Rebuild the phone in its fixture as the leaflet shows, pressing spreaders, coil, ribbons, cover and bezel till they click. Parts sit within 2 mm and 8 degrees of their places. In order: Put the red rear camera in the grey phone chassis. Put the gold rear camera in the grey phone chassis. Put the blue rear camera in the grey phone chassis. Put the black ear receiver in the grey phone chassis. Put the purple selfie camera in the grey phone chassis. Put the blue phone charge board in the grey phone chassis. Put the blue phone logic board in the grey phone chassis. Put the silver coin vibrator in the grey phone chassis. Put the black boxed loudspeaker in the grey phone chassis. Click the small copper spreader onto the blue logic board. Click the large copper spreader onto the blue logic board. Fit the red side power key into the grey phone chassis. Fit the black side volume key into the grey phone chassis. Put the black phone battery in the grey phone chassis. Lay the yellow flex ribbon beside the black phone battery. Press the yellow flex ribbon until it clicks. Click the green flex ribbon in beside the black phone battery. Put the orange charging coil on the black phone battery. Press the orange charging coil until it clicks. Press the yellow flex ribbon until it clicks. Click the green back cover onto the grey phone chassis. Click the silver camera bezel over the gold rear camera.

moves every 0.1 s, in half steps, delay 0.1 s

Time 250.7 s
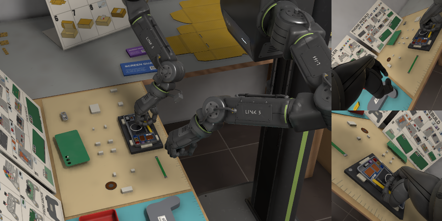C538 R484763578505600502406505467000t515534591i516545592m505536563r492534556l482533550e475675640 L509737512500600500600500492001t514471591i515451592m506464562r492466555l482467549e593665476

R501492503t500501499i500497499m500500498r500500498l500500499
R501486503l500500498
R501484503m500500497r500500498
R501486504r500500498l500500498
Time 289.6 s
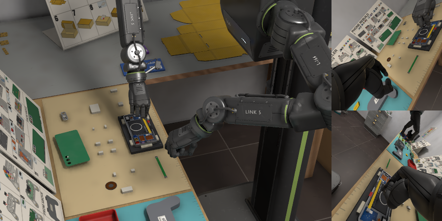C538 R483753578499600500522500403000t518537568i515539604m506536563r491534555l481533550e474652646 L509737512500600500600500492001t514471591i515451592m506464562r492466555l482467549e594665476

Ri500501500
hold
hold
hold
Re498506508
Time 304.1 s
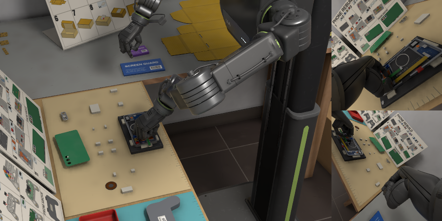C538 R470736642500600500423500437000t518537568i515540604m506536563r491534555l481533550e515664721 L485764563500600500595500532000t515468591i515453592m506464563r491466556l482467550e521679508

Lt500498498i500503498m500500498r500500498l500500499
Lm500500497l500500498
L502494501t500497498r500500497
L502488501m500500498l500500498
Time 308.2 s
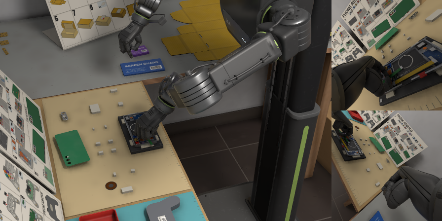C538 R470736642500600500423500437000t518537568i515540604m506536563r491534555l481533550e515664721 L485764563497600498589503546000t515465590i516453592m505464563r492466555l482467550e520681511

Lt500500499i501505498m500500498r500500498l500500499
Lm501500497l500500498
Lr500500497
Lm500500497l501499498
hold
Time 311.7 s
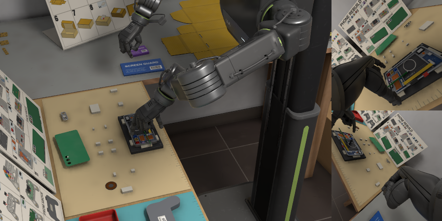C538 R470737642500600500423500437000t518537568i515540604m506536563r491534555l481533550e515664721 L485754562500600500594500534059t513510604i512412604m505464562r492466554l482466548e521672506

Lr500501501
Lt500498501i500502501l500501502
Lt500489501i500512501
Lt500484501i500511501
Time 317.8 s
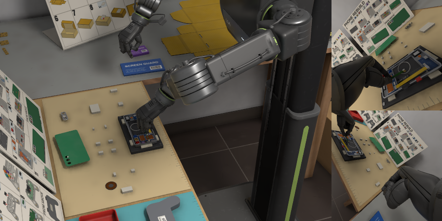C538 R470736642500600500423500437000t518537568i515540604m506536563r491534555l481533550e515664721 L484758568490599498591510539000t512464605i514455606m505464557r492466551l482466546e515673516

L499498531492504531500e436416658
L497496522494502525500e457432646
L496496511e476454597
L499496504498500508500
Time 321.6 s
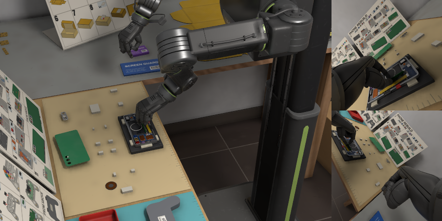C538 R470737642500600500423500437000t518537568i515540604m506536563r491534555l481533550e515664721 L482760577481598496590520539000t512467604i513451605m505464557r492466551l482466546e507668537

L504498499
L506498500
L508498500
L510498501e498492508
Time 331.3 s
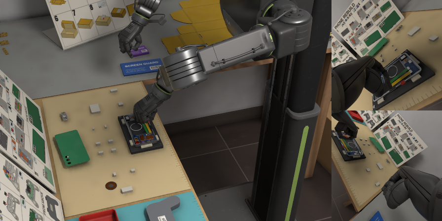C538 R470736642500600500423500437000t518537568i515540604m506536563r491534555l481533550e515665721 L483759575500600500593500536000t514466590i516458591m506462553r492464547l482465542e512672521

hold
Re506514502 Le502500501
hold
Re504508499
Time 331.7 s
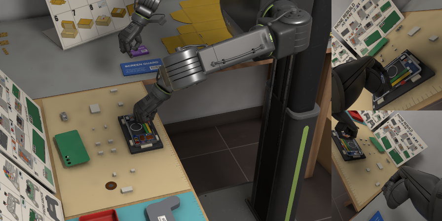C538 R470736642500600500423500437000t518537568i515540604m506536563r491534555l481533550e516667721 L483759575500600500593500535000t514466590i516458591m506462553r492464547l482465542e512672521

hold
Re503504499
Re503504499
hold
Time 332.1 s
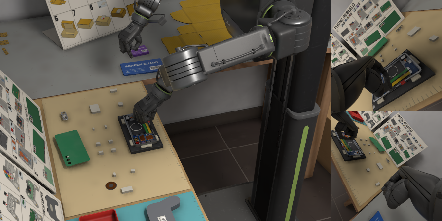C538 R470736642500600500423500437000t518537568i515540604m506536563r491534555l481533550e517667722 L483759575500600500593500536000t514466590i516458591m506462553r492464547l482465542e512672521

Re503504499
hold
Re503504499
hold
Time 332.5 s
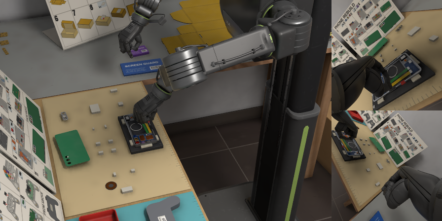C538 R470736642500600500423500437000t518537568i515540604m506536563r491534555l481533550e517668722 L483759575500600500593500536000t514466590i516458591m506462553r492464547l482465542e512672521

Re503504499
Re503506499
Re504508499
hold
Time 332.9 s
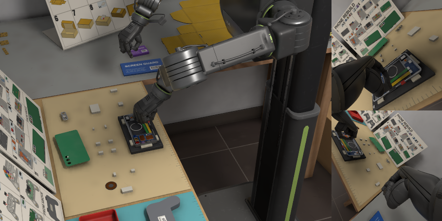C538 R470736642500600500423500437000t518537568i515540604m506536563r491534555l481533550e517669722 L483759575500600500593500536000t514466590i516458591m506462553r492464547l482465542e512672521

Re504508499
Re506512500
Re508520500
Re513532500
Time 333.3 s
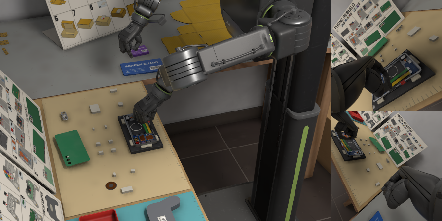C538 R470736642500600500423500437000t518537568i515540604m506536563r491534555l481533550e518670722 L483759575500600500593500536000t514466590i516458591m506462553r492464547l482465542e512672521

Re533570502
hold
hold
L498498487500502500500t502491494
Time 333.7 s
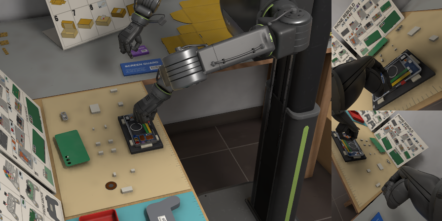C538 R470737641500600500423500436000t518537568i515540604m506536563r491534555l481533550e522678722 L483759575500600500593500536000t514466590i516458591m506462553r492464547l482465542e512672521

L491498470502504501500t501498499i501500498m500500502r500501501l500500501
L481498442506510502500t499511500i498486500m500501503r500501503l501502505
L471498418508516502500t499519501i497478501m500501508r500501505l501503505
L463498396510520503500t499518501i497481501m500500505r500501504l500501505e566500395
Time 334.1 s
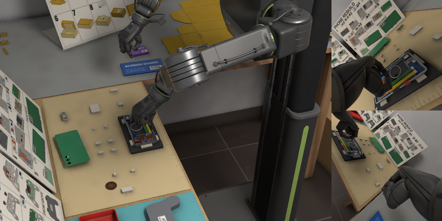C538 R470737642500600500423500437000t518537568i515540604m506536563r491534555l481533550e522679722 L481759569500600501595500532001t514471590i516450591m506463555r492465549l482466545e515670514

L459498382510522503500t500511501m500500505l500500503e586516385
L457498376511524504500t500504500m500500503r500500502l500500502e595520389
L455498371511524504500e587504410
L455498371511524504500t500501499r500500502l500500501e576502430
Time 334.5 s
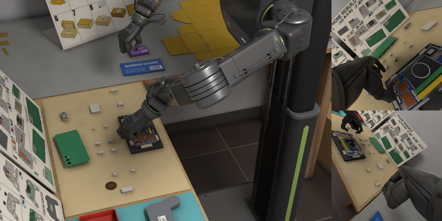C538 R470736642500600500423500437000t518537568i515540604m506536563r491534555l481533550e522679722 L474759551499600507598499520023t513485591i513436592m506463562r492466553l482467549e529671497

L454500372511524505500
L455500375511524505500r500500502
L457500377511524504500e526484479
L462500386511522504500e504472495
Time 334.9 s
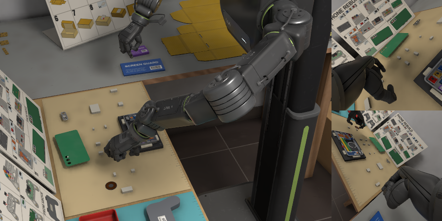C538 R470736642500600500423500437000t518537568i515540604m506536563r491534555l481533550e522679722 L466759530499599513600500506024t513486590i513436592m506463562r492466555l482467550e538669490

L465500399509520505500e474460517
L471508426
L479516454503506505500
L490516478
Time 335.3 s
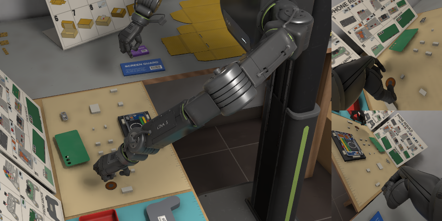C538 R470736641500600500423500437000t518537568i515540604m506536563r491534555l481533550e522679722 L461761515500598519600501495024t513486590i513436592m506463562r492466555l482467550e533664492

hold
hold
hold
hold
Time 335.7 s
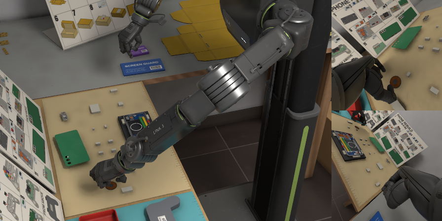C538 R470736642500600500423500437000t518537568i515540604m506536563r491534555l481533550e522679722 L459762513499598519600502495024t513486590i513436592m506463562r492466555l482467550e533665493

hold
L505512506
L505524510
L507532511
L505532512
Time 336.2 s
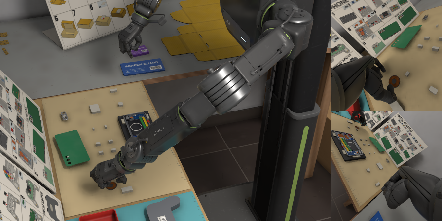C538 R470736642500600500423500437000t518537568i515540604m506536563r491534555l481533550e522679722 L460765514499598519600502495024t513486590i513436592m506463562r492466555l482467550e533669493

L504526508
L505520506500500500500
L503512503
hold
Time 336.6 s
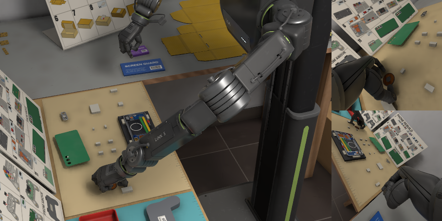C538 R470736642500600500423500437000t518537568i515540604m506536563r491534555l481533550e522679722 L460769515499598519600502495024t513486590i513436592m506463562r492466555l482467550e534673493

hold
Lt500498500i500503500
Lt501496500i501505500
Li501505500
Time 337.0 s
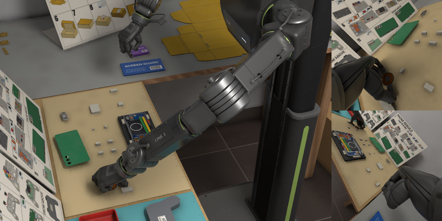C538 R470736642500600500423500437000t518537568i515540604m506536563r491534555l481533550e522679722 L460769515499598519600502495022t513486590i514437592m506463562r492466555l482467550e533673493

Lt501496501i501505500
Li500505500
Lt500499501i500503500
Lt499501500i500502499m500500499r500500499l500500499
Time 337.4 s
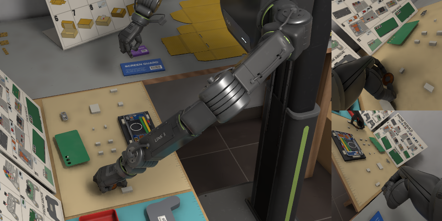C538 R470736642500600500423500437000t518537568i515540604m506536563r491534555l481533550e522679722 L460769515499598519600502495018t514483591i514442592m506463562r492466555l482467550e533673493

Lm500500498r500500498
Ll501500498
Lm500500498
Lt500499500i500502499r500500499
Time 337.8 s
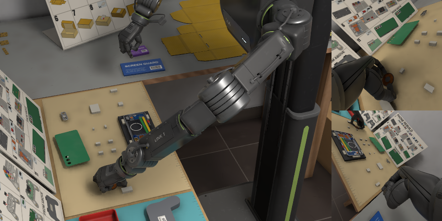C538 R470737642500600500423500437000t518537568i515540604m506536563r491534555l481533550e522679722 L460769516499598519600502495018t514484590i514442592m506463560r492466553l482467548e533673493

L504498499
L504492499
L503486499
L503482499
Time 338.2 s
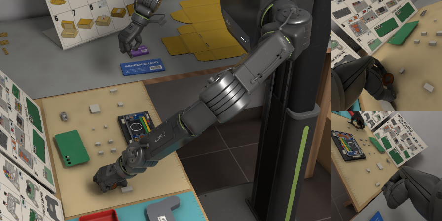C538 R470736642500600500423500437000t518537568i515540604m506536563r491534555l481533550e522679722 L460769515499598519600502495018t514483591i514442591m506463560r492466553l483467548e534672493

L503484499
L504488501
hold
hold
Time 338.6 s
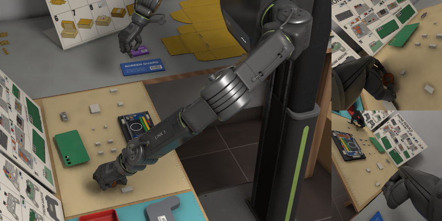C538 R470736642500600500423500437000t518537568i515540604m506536563r491534555l481533550e522679722 L460767515499598519600502495018t514483591i514442591m506463560r492466553l483467548e534671492

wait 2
L502492501
L504484501
L503472505
L505466512
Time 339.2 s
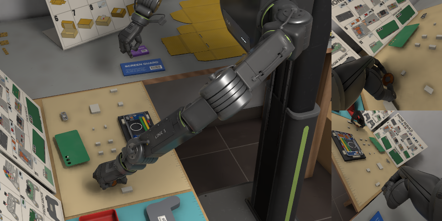C538 R470736642500600500423500437000t518537568i515540604m506536563r491534555l481533550e522679722 L460765515499598519600502495018t514483591i514442591m506463559r492466553l483467548e534669492

L509470526
L513478540501502498500
L515486553
L517492560
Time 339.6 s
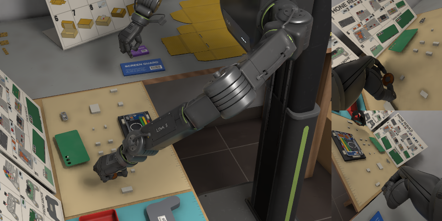C538 R470736642500600500423500437000t518537568i515540604m506536563r491534555l481533550e522679722 L461761520499598519600502495018t514483591i514442591m506463559r492466553l483467548e537668490

L518496562
L518498562
L520498563503500499500
L520496565
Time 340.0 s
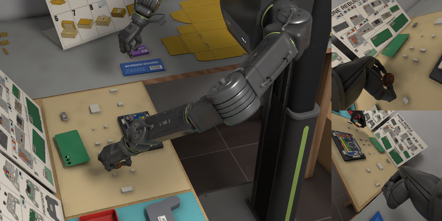C538 R470736642500600500423500437000t518537568i515540604m506536563r491534555l481533550e522679722 L464760530500598519600501494018t514483591i514442591m506463559r492466553l483467548e539673489

L520496563
L518496562
L518498562
L516496564
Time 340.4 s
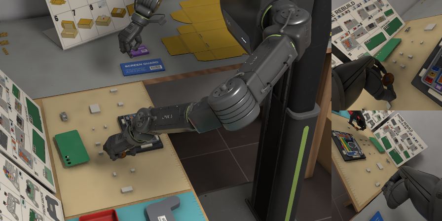C538 R470736642500600500423500437000t518537568i515540604m506536563r491534555l481533550e522679722 L466760540501598520600500495018t514483591i514442591m506463559r492466553l483467548e538677490

L516498562501500498500
L516498562
L518498562
L520500563503500499500
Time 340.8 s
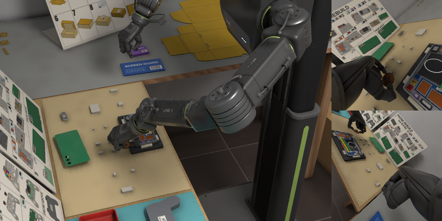C538 R470736642500600500423500437000t518537568i515540604m506536563r491534555l481533550e522679722 L469759551502598520600499494018t514483591i514442591m506463559r492466553l483467548e536680493

L521500561e481516521
L521498561
L519498558
L519498560501500498500
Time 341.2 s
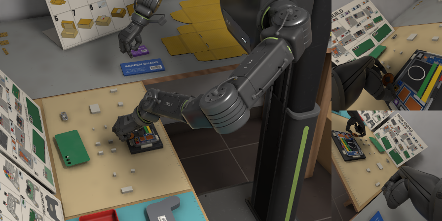C538 R470736642500600500423500437000t518537568i515540604m506536563r491534555l481533550e522679722 L472759561502598520600499495018t514483591i514442591m506463559r492466553l483467548e533683496

L518500558
L516500557
L516502551
L514502542
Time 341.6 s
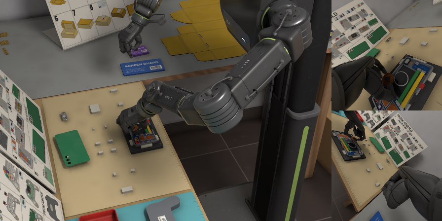C538 R470737642500600500423500437000t518537568i515540604m506536563r491534555l481533550e522679722 L474760571503598520600498495018t514483591i514442591m506463559r492466553l483467548e530687501

L509506526t500499500i500502500
L507512513t500499500
L503514503t500495500i500504501m500500503r500500503l500500502
L504512501i500504501
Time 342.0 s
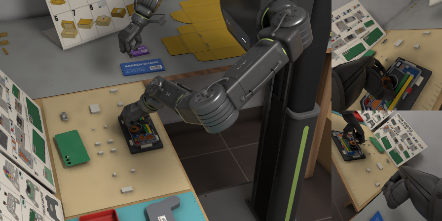C538 R470737642500600500423500437000t518537568i515540604m506536563r491534555l481533550e522679722 L475761575503598520600498495015t514482590i515445591m506463560r492466553l483467548e529689503

Lt501495500i501505500
Lt501496500i501505500
Lt501496500i501505500
L503500499t500497500i500505500
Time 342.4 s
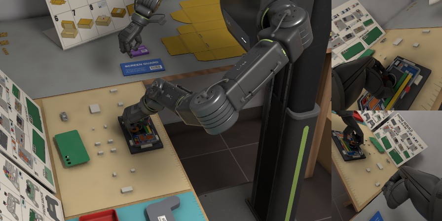C538 R470737642500600500423500437000t518537568i515540604m506536563r491534555l481533550e522679722 L475762576503598521600498495006t515476590i516451592m506463562r492466556l482467550e529690503

Lt500497500i500505500e495496503
Lt500497500i501505500
Lt500496500
Lt500495500i500502499
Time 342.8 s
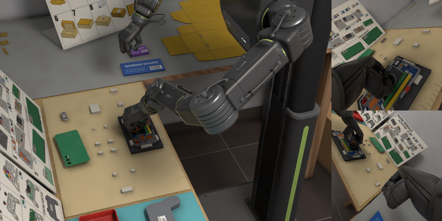C538 R470737642500600500423500437000t518537568i515540604m506536563r491534555l481533550e522679722 L475762576503598521600498495000t515472591i516457592m506463562r492466556l482467550e529689503

L503492499t500495500
L501484496498500499500t500495500
L499474489489500501500t500495500
L500468481478500504500t500499500
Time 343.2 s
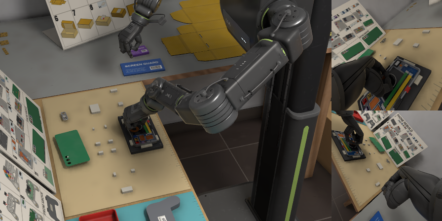C538 R470736642500600500423500437000t518537568i515540604m506536563r491534555l481533550e522679722 L475761575503598520600498495000t515467591i516457592m506463562r492466556l482467550e529688503

L499468477469500505500t500499499i500503499m500500499r500500499l500500499
L500472475467500504500t500499498m500500498r500500498
L502480480474500502500m500500497r500500497l500500498
L502488488485500502500
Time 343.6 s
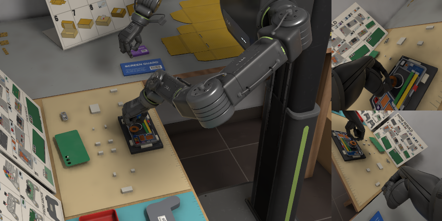C538 R470737642500600500423500437000t518537568i515540604m506536563r491534555l481533550e522679722 L475756571501600504600499495000t514467591i516458592m506463561r492466554l482467549e526683504

hold
hold
L503500499
hold
hold
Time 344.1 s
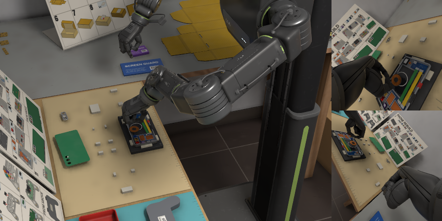C538 R470737642500600500423500437000t518537568i515540604m506536563r491534555l481533550e522679722 L475756570500600500600499495000t514468590i516458592m506463559r492466553l482467548e525683504

hold
Lt502498500i500498501
Lt518489500i497483508m499501511r500501505
Lt532477495i498451508m497480539r499495529l500501512
Lt534467485i504436496m496436542r495461547l494485535
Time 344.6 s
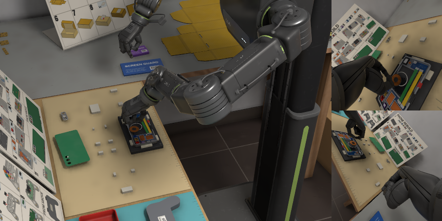C538 R470737642500600500423500437000t518537568i515540604m506536563r491534555l481533550e522679722 L475756570501600500600499495000t533458591i513437601m505463577r490468563l482468551e525683504

L503498499t520462476i506446484m497411512r495422530l487449535
Lt502466475i508470482m501431486r497423501l482433511
Lt495478482i505488489r496455484l489447488
Lt496491492i502499499m502493494l497478487
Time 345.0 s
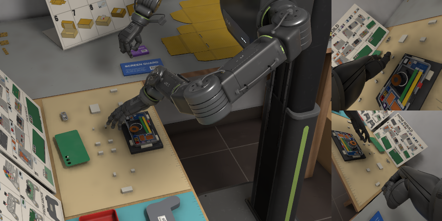C538 R470737642500600500423500437000t518537568i515540604m506536563r491534555l481533550e522679722 L475755570501600500600499495025t552416564i521382584m503375589r487386589l466405579e525683504

Lt499504503i495518515m500513509r499504503l500495495
Lt495518511i492547524m499559516r501538514l501514508
Lt485530511i494567518m501583488r504573497l509549510
Lt475537502i498557505m502567465r505570465l514564485
